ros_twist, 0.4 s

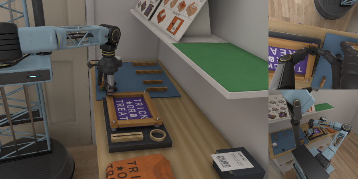R 307 486 88, 1 -1 -100, -100 5 -1, 24, tips 0 -25 175, 30 96 176, 0 22 178, -30 94 176. Base. Camera 1329 225 621, -83 32 -45, 34 94 4

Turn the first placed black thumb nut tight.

twist: {linear: {x: 0.001, y: 0.001, z: 0.002}, angular: {x: 0.00, y: -0.01, z: -1.56}}
gripper: {position: 0.009}
thumb: {thumb_x: 0.000, thumb_y: 0.000, thumb_z: 0.000}
index: {index_x: 0.000, index_y: 0.000, index_z: 0.000}
middle: {middle_x: 0.000, middle_y: 0.000, middle_z: 0.000}
ring: {ring_x: 0.000, ring_y: 0.000, ring_z: 0.000}
cmd_vel: {linear: {x: 0.000, y: 0.000}, angular: {z: 0.000}}
